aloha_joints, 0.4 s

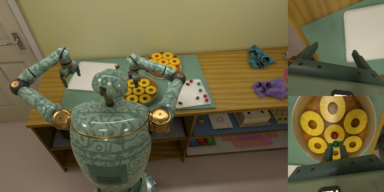R joints 109 27 -77 103 -134 131 103, 518 -98 91, -1 -2 -100, -97 -26 2, 21. L joints 137 62 -96 111 -117 129 66, 486 307 167, 0 1 -100, 89 -46 -1, 110. Torso joints 149. Base. Camera -464 -189 1078, 67 3 -75, 2 -100 -2
[2.392, 1.080, -1.682, 1.939, -2.048, 2.254, 1.160, 1.00, 1.902, 0.473, -1.340, 1.794, -2.341, 2.292, 1.806, 0.19, 0.149, 0.000, 0.000, 0.000]

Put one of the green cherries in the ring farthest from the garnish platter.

[2.391, 1.079, -1.681, 1.939, -2.047, 2.254, 1.162, 1.00, 1.871, 0.276, -1.362, 1.678, -2.374, 2.245, 1.866, 0.18, 0.149, 0.000, 0.000, 0.000]
